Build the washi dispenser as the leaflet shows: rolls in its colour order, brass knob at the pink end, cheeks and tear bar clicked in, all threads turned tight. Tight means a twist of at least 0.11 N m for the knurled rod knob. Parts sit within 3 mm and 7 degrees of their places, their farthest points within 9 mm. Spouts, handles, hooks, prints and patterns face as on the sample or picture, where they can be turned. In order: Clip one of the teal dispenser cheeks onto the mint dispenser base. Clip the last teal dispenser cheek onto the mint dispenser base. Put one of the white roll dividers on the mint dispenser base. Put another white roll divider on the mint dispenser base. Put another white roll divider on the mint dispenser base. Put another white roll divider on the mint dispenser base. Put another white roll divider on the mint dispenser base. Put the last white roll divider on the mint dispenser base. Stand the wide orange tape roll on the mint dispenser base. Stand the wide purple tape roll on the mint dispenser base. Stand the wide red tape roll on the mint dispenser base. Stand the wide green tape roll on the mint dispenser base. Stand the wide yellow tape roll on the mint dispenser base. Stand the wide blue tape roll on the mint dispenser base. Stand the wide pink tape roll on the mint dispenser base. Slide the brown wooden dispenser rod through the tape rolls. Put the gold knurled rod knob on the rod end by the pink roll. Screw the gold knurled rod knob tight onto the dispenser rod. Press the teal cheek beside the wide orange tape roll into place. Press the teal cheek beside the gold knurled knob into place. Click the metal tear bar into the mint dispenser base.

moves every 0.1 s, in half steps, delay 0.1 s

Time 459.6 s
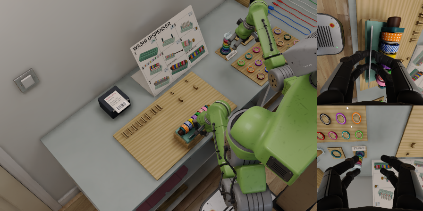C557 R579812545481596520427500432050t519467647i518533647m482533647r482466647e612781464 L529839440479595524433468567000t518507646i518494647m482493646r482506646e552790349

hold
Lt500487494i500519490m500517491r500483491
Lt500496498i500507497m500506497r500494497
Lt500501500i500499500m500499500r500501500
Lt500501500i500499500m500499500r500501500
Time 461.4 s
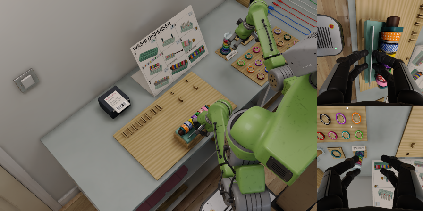C557 R579811544481596520427500432050t519467647i518533647m482533647r482466647e612781464 L529839441477594524434467567008t518513647i518488647m482488647r482512646e551790349

L507488508502502502500
L504490506502502504500
hold
hold
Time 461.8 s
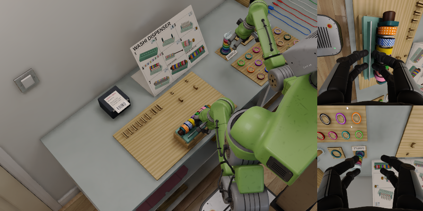C557 R579811545481596520427500432050t519467647i518533647m482533647r482466647e612781464 L530837443475593526436465568008t518512646i518488647m482488647r482512646e551790350

hold
L500500500t500496500i500505500m500505500r500496500
hold
L500504502t500496500i500506500m500505500r500496500
L502508500t500496500i500505500m500505500r500496500
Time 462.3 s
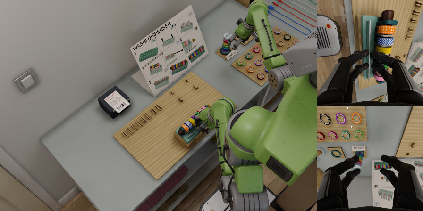C557 R579811545481596520427500432050t519467647i518533647m482533647r482466647e612781464 L530837443475593526436464568002t518509646i518491647m482491647r482510646e551790351

L502510500502502500500t500496500r500496500
L500514500t500497498i500506497m500505497r500495498
L498516500m500504498r500496498
L498516500t500496497i500508496m500507496r500494496
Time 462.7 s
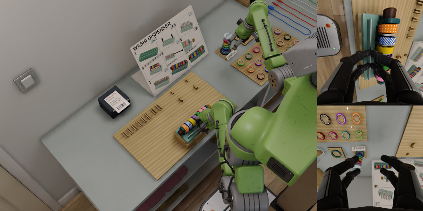C557 R579811544481596520427500432050t519467647i518533647m482533647r482466647e612781464 L531838443475593527436464568000t518506646i518495647m482495646r482507647e551791350

Lt500496498i500507497m500506497r500494497
L498512500498500498500i500506498m500505498
L496506500
L496502500
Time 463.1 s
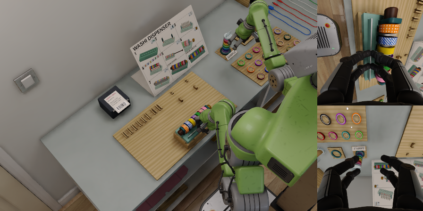C557 R579811544481596520427500432050t519467647i518533647m482533647r482466647e612781464 L531839443475593527436463568000t518506645i518496645m482496645r482506645e551791350

L498498500
L498496500
L498496500i500508497m500507497
hold
